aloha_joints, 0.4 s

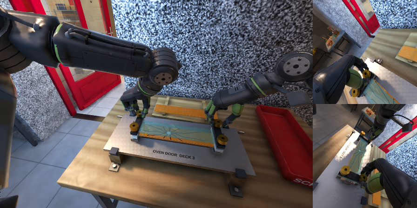R joints 105 51 -88 102 120 -69 -30, 441 -132 132, 1 0 -100, 15 99 0, 18, tips 16 31 124, 25 64 126, 7 64 125, -10 42 56, -22 41 51. L joints 131 21 -115 106 101 -101 136, 439 140 131, -2 -1 -100, -44 -90 1, 18, tips 14 -31 124, 24 -64 125, 5 -62 125, -10 -42 56, -22 -42 51. Torso joints 296. Base. Camera 107 16 430, 79 15 -59, 18 -98 0
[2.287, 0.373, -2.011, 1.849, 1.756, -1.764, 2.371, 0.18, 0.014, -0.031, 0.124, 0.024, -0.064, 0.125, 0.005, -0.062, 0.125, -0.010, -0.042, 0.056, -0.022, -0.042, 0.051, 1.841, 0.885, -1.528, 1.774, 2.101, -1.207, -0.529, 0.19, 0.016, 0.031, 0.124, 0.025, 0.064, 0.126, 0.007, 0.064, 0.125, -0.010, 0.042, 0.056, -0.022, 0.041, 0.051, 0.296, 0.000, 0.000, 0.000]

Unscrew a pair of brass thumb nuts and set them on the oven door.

[2.279, 0.214, -2.140, 1.565, 2.073, -1.883, 2.763, 0.03, 0.022, -0.060, 0.112, 0.022, -0.050, 0.120, 0.005, -0.050, 0.119, -0.010, -0.042, 0.056, -0.021, -0.041, 0.051, 1.731, 0.705, -1.411, 1.494, 2.278, -1.583, -1.144, 0.03, 0.018, 0.057, 0.114, 0.022, 0.049, 0.121, 0.005, 0.051, 0.120, -0.010, 0.042, 0.056, -0.021, 0.040, 0.052, 0.296, 0.000, 0.000, 0.000]
